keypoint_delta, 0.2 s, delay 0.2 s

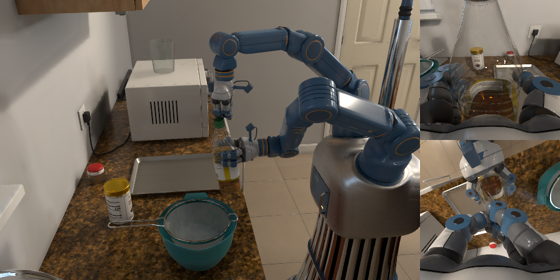R 36 454 1086, 0 100 1, -33 1 -94, 0, tips 0 -8 111, 16 1 115, -16 2 110. L 32 587 1081, -100 2 -8, -8 -3 100, 70, tips 0 46 116, 14 -47 117, -16 -46 117. Camera 770, -1 45 89, 100 2 0

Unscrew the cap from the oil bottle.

R500496499506499512496499485t500484505i499518503m500521509 L501499501501500487498497516t500479495i505519497m505517498
